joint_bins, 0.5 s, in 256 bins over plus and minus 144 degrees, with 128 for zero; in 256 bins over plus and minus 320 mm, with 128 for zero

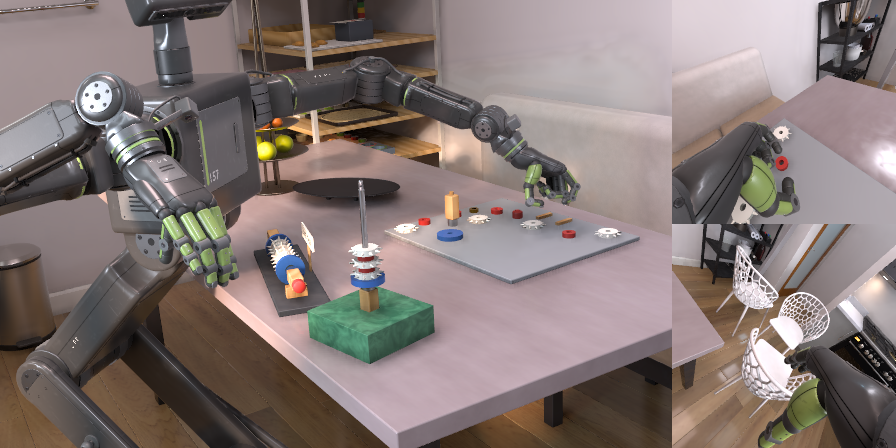R joints 95 112 -66 130 -96 84 -142, 299 -462 268, 0 0 -100, 94 -35 0, 96, tips 15 -12 123, 21 106 124, 4 106 125, -13 107 122, -28 104 102. L joints 94 60 -114 72 87 -28 54, 627 412 80, 18 -39 -90, -89 -45 1, 23, tips 16 -21 107, 17 -73 108, 6 -43 75, -10 -40 66, -21 -39 59. Torso joints 336. Base. Camera 816 -1284 604, -35 89 -30, 93 35 -8

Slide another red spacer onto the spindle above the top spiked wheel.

128 128 128 128 128 128 128 255 128 128 128 128 128 128 128 128 128 128 128 128 128 128 128 125 125 128 120 131 130 127 60 128 128 128 128 128 128 128 128 128 128 128 128 128 128 128 128 128 128 128
